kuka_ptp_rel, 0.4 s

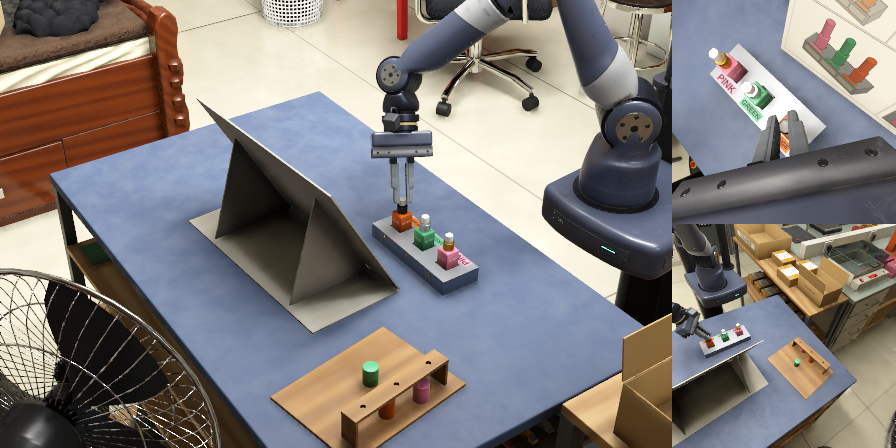R joints 42 37 94 38 59 -120, 444 -190 101, 30 43 -85, 82 -57 0, 12. Torso joints 433. Base. Camera 1508 997 1150, -50 -65 -57, -79 61 -1

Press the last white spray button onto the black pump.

PTP_REL {A1 0.29, A2 -0.96, A3 -0.20, A4 -0.49, A5 1.04, A6 0.60}
GRIP(0.0)
